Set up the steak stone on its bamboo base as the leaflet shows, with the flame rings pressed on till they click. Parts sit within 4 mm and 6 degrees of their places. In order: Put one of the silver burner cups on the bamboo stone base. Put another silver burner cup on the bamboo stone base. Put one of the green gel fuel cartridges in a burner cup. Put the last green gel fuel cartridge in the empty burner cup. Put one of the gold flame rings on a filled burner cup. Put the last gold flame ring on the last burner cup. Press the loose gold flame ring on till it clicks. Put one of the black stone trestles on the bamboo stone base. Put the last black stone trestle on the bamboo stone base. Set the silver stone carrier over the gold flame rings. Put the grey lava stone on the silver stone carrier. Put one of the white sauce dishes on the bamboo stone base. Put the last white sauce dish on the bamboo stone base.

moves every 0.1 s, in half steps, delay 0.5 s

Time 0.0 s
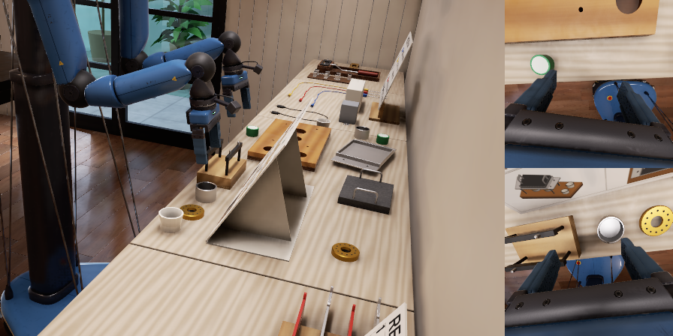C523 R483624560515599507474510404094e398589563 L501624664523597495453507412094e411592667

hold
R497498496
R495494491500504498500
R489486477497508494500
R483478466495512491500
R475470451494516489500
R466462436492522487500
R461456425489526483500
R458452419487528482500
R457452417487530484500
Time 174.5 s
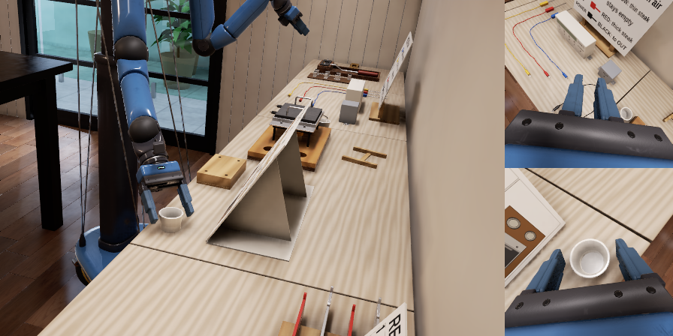C523 R468644505542564436416500446064e420573612 L559566770569564535545500411020e460584751

hold
hold
hold
hold
hold
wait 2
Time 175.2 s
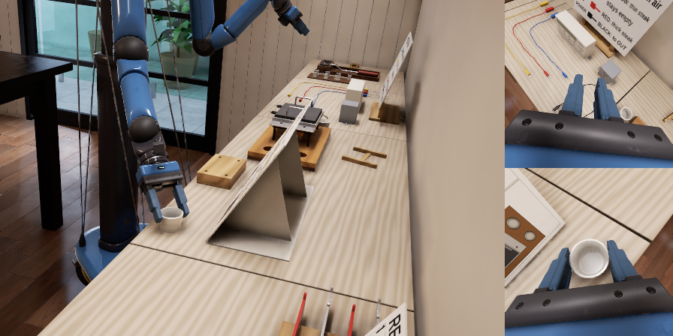C523 R468644505541564436416500446055e419573612 L559566770569564535545500411020e460584751

hold
R500492500
R500484502
R502478508500498500500
R506476515500494500500
R512474532500490500500
R518474551500484500500
R526476572500478500500
R533474585500474500500
R539476595500470500500
R543480601500468498500
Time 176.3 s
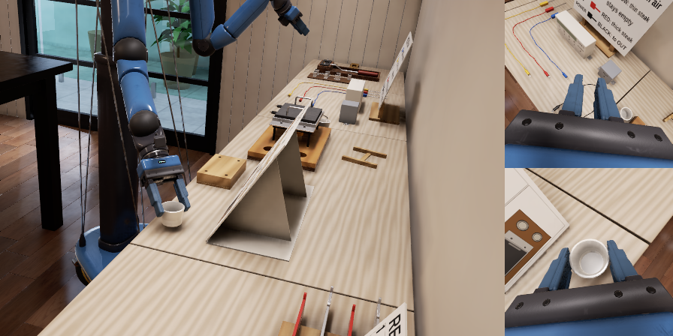C523 R469639508543565437418500443055e418576617 L559566769569564535545500411020e460584751

R544486605500468498500
R546488604500466500500
R548488604502464500500
R548490604501464498500
R548492604500464498500
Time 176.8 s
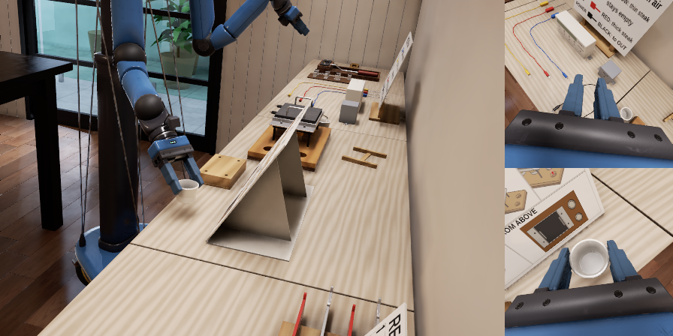C523 R477633530556565449433499426055e413582634 L559566770569564535545500411020e460584751

R549492601500462500500
R549494601502462500500
R549496599502462500500
R546496596500462498500
R547496594500460498500
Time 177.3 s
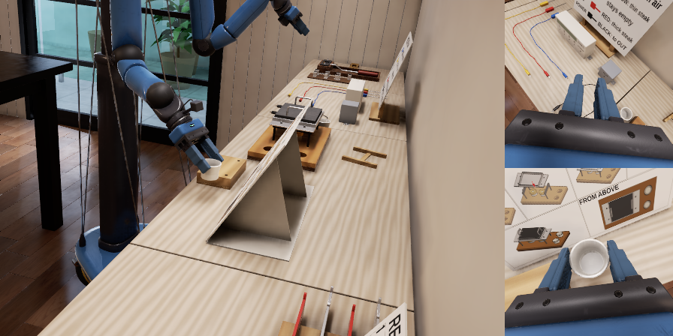C523 R491629561571565471462500407055e409584647 L559566770569564535545500411020e460584751

R546498590502462500500
R544498588502462500500
R544498588500462500500
R545498586500462500500
R545498584502462500500
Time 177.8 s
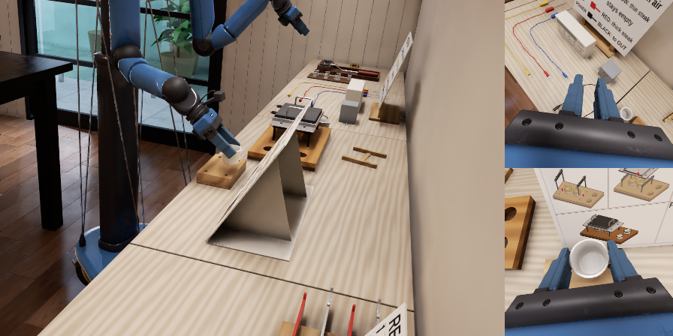C523 R502628585576565495493499400055e407584651 L559566770569564535545500411020e460584751

R545500584502462500500
R546502581500462500500
R545504577500462500500
R542506570502466500500
R537508561502470500500
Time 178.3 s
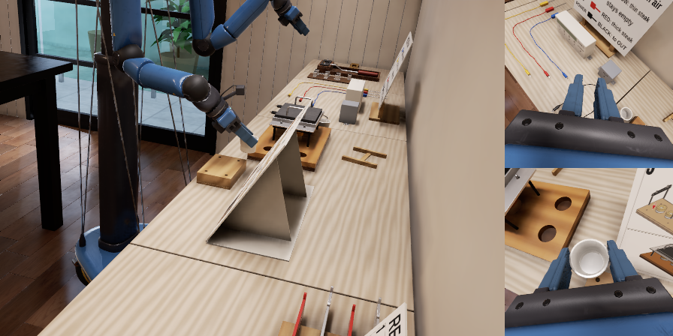C523 R514628610573565522529500404055e411584648 L559566770569564535545500411020e460584751

R530514548500476500500
R523520536500482500500
R511520520500490500500
R504514509500496500500
R500508502
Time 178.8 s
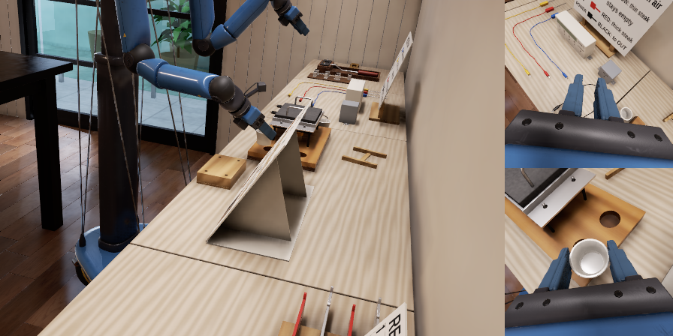C523 R527629632560565547561500421055e422582644 L559566770569564535545500411020e460584751

R500502500
hold
hold
hold
R501502498
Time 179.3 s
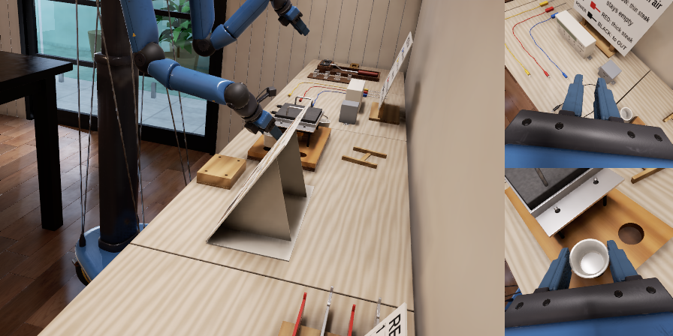C523 R530634638556565552568500427055e427581642 L559566770569564535545500411020e460584751

R501506498
R500510498
R498510499
R500510500
R500510500
R500510500
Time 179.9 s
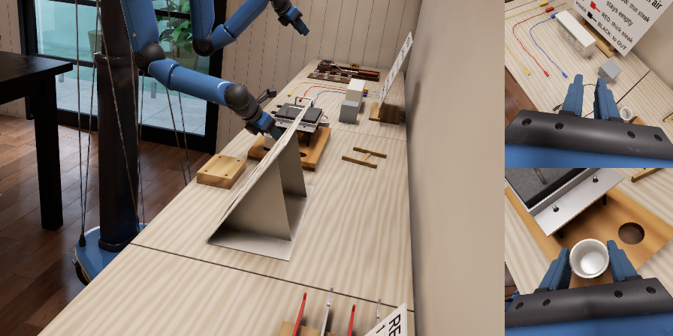C523 R531634637556565552568500427055e428581642 L559566770569564535545500411020e460584751

R500508500
R500508500
R498510500
R498510500
R500508500
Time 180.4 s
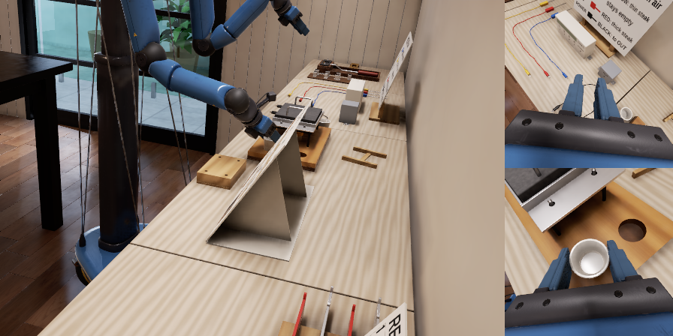C523 R531638637556565552568500427055e428581642 L559566770569564535545500411020e460584751

hold
hold
hold
hold
R500502500500500500516
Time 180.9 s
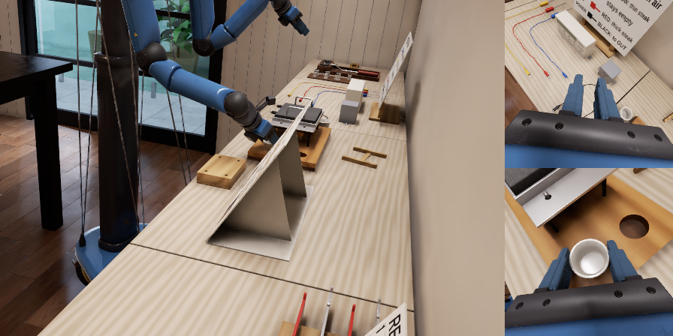C523 R530640637556565552568500427055e429580641 L559566770569564535545500411020e460584751

R500500500
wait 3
R500500500
hold
hold
R500490500 L500502498496498499500
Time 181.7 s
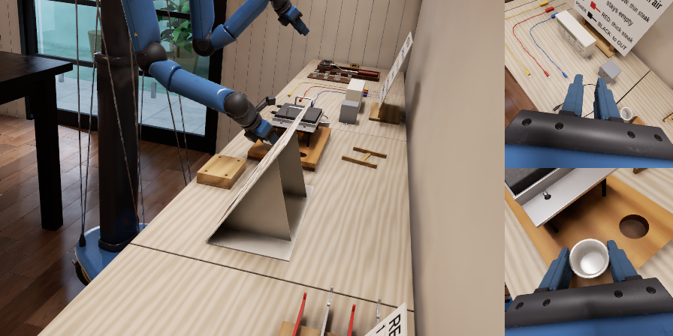C523 R530640637556565552568500427059e429580641 L559566770569564535545500411020e460584751

R500480500 L503504495489494497500
R498466500 L504508493480492493500
R495450497 L508512490469488489500
R488432484500508500500 L509516486458482488500
R479420472500518500500 L512518483448478488500
R470414460500526500500 L513522478440476490500
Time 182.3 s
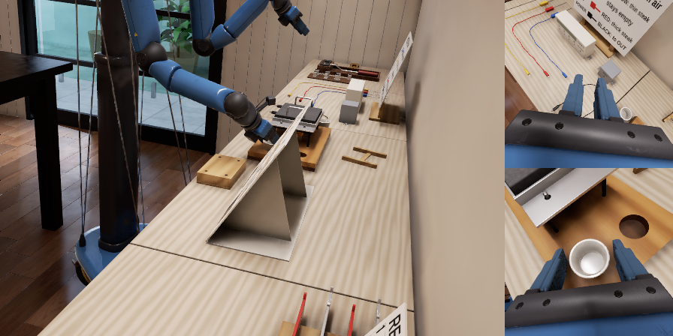C523 R531638637556565552568500427071e428580641 L559567769569564534547496412020e460584751

R461414450500530500500 L515524476434472491540
R455416443500534500500 L514526474433470496540
R454418437500538498500 L515526476434468499540
R453420435500540498500 L515526476435466503540
R452422436500540500500 L513526476434466508540
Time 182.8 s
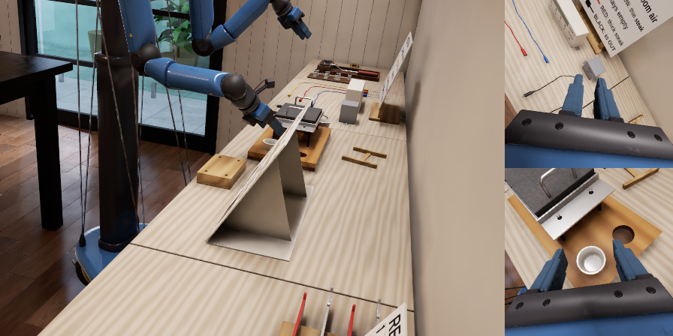C523 R527622633560565546561500421071e420583645 L562571765571567520557461428020e460584751

R451424434500542500500 L513526476435466514540
R448424430500544500500 L515526476438464517530
R448426430500544500500 L515526476439462521500
R448426430500544500500 L512528474442462522500
R449430432500544500500 L510526475444462526500
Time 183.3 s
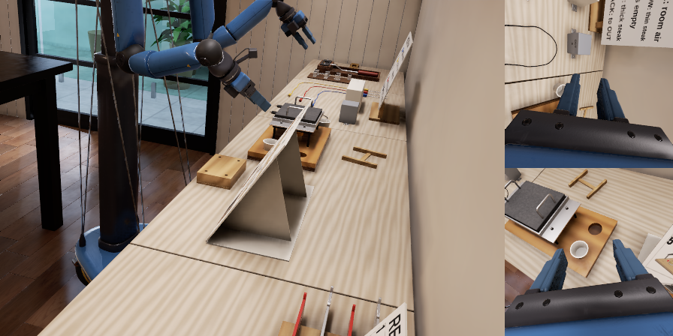C523 R514599616573565523530499405071e410584649 L566578758570572498570431483043e462584752

R452436438500540500500 L511528477446460532500
R459446448500534500500 L513528478449458535500
R467458458500526500500 L513528476451458536500
R479472472500518500500 L513526476456456537500
R489482482500512500500 L511528477458456541500
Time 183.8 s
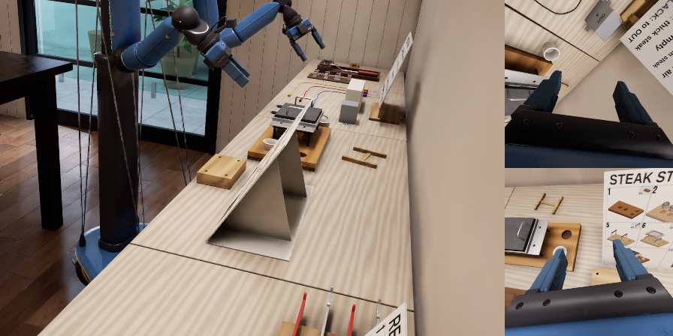C523 R500578598576564492490500401071e409584650 L569586752561576477576453546080e467583754

R494492491 L511528477461454544500
L511528479466454545500
L511530479470452546500
L511530479472452548500
L511530479475450549500
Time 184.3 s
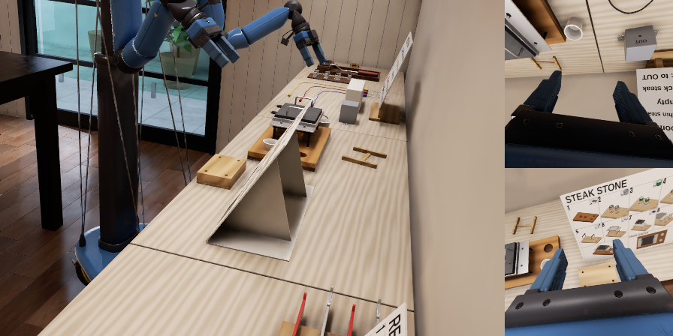C523 R491567587572564474465500406071e411584646 L573593745546580463555507584080e476581755

L511530479479448550500
L511532479485448549500
L511534479489448550500
L511534479491446549500
L511534479495444548500
